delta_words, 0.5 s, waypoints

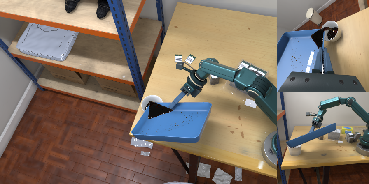R -21 1104 504, -62 72 -30, 40 62 68, 3. Camera 1220, -13 88 46, 99 14 0

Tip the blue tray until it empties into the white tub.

R left 6 near 4 tipnear 11 cw 8 close 3
